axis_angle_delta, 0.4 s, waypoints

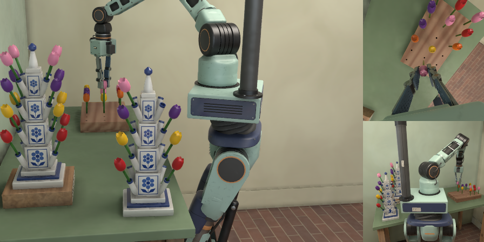R 543 -321 194, 1 -1 -100, -40 -92 0, 24. Base. Camera -147 1579 643, 17 -94 -29, -98 -19 3

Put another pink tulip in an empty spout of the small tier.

position: -5.8 12.0 5.4; rotation: -0.72 -0.34 0.60 6.2; gripper: 0.2
base: 0.0 0.0 0.0
